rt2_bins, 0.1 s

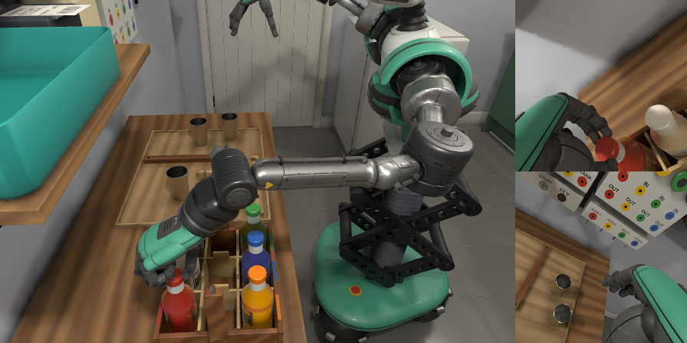R 484 -4 371, 0 0 -100, 100 0 0, 96, tips 15 -12 123, 21 106 124, 4 106 125, -13 107 122, -28 104 102. L 496 685 173, 0 1 -100, -97 -25 0, 23, tips 15 -27 125, 24 -65 126, 6 -65 126, -10 -40 66, -21 -39 59. Base. Camera 299 1026 641, 14 -80 -58, -99 -17 0

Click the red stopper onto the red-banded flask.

0 128 128 128 128 128 128 0 128 128 128 128 128 128 128 128 128 128 128 128 128 128 128 128 128 128 128 128 128 238 128 126 127 128 129 128 128 129 128 128 128 127 129 128 127 128 128 128
